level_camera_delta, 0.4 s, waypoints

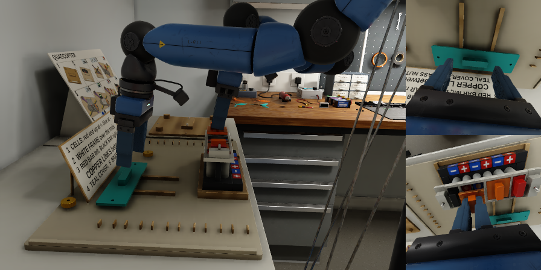R 41 181 712, -17 99 0, -3 0 -100, 13. L -141 229 625, -12 99 2, -11 1 -99, 76. Base. Camera 312, 1 29 96, 100 -3 0

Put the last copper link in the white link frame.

R502507499499500500487 L487520498500490502500 B500500500
